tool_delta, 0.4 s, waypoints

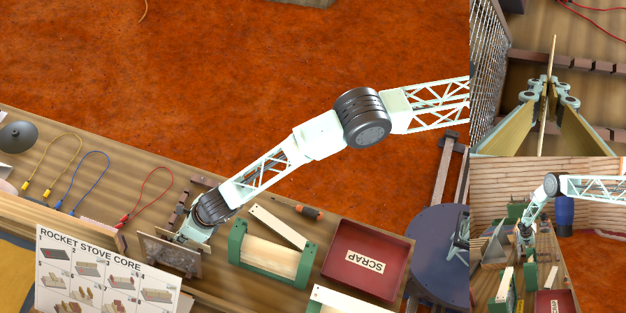R -181 1759 840, -39 91 15, 36 0 93, 4. Base. Camera 1822, 0 84 55, 100 0 0

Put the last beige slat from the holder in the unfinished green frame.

R532516424497503501496 B500500500
